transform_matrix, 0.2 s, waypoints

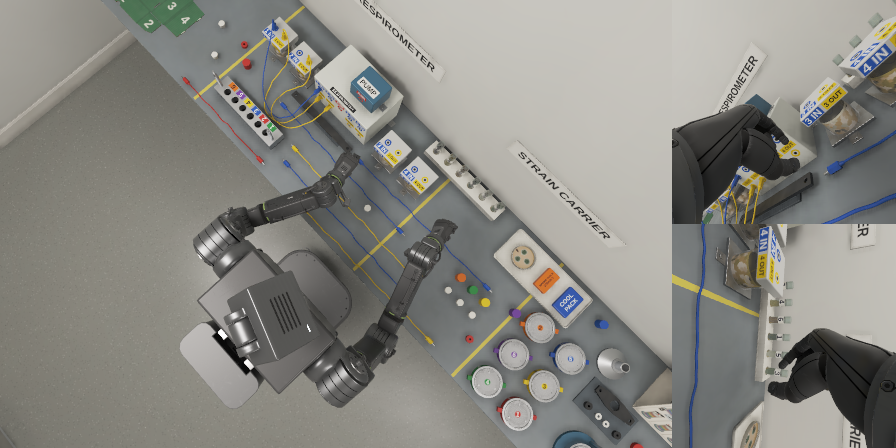R 592 -184 158, 43 -49 -75, 78 62 4, 12, tips 13 22 105, 13 56 106, 5 36 63, -9 34 55, -18 33 50. L 534 211 129, 44 20 -87, -88 -10 -47, 13, tips 13 -22 104, 12 -57 105, 5 -36 62, -8 -34 56, -18 -33 50. Base. Camera 218 -38 1428, 9 10 -99, 73 -68 0
right matrix: -0.449 0.781 0.433 0.592 0.607 0.623 -0.494 -0.184 -0.656 0.042 -0.754 0.158; gripper: 0.012; thumb: 0.013 0.022 0.105; index: 0.013 0.056 0.106; middle: 0.005 0.036 0.063; ring: -0.009 0.034 0.055; little: -0.018 0.033 0.050
left matrix: 0.181 -0.879 0.442 0.534 -0.975 -0.101 0.199 0.211 -0.130 -0.467 -0.875 0.129; gripper: 0.013; thumb: 0.013 -0.022 0.104; index: 0.012 -0.057 0.105; middle: 0.005 -0.036 0.062; ring: -0.008 -0.034 0.056; little: -0.018 -0.033 0.050
base: 0.000 0.000 0.000

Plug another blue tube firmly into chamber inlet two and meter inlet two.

right matrix: -0.345 0.876 0.336 0.595 0.653 0.482 -0.584 -0.214 -0.674 0.018 -0.739 0.156; thumb: 0.012 0.022 0.105; index: 0.013 0.057 0.106; middle: 0.005 0.037 0.063; ring: -0.009 0.034 0.054; little: -0.017 0.033 0.049
left matrix: 0.203 -0.898 0.389 0.515 -0.930 -0.053 0.363 0.208 -0.306 -0.436 -0.846 0.121; gripper: 0.012; thumb: 0.012 -0.021 0.105; middle: 0.005 -0.037 0.063; ring: -0.008 -0.034 0.055
base: 0.000 -0.001 0.000
